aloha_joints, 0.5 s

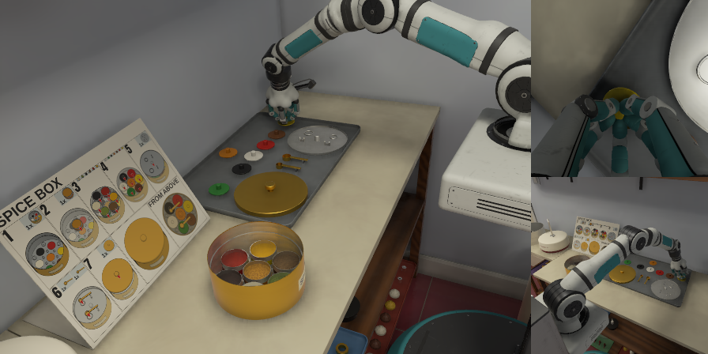R joints 12 66 56 -26 46 -75, 788 -240 39, 16 -36 -92, 23 92 -32, 9, tips 0 -13 147, 12 -4 147, 7 10 146, -7 10 147, -13 -3 147. Torso joints 658. Base. Camera 1 960 708, 51 -68 -53, -83 -55 -9
[0.216, 1.149, 0.983, -0.448, 0.808, -1.304, 0.06, 0.000, -0.013, 0.147, 0.012, -0.004, 0.147, 0.007, 0.010, 0.146, -0.007, 0.010, 0.147, -0.013, -0.003, 0.147, 0.658, 0.000, 0.000, 0.000]

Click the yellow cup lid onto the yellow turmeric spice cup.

[0.141, 0.894, 1.244, -0.464, 0.831, -1.222, 0.00, 0.000, -0.004, 0.142, 0.001, 0.000, 0.140, 0.001, 0.001, 0.140, 0.000, 0.001, 0.141, 0.000, 0.000, 0.140, 0.658, 0.000, 0.000, 0.000]
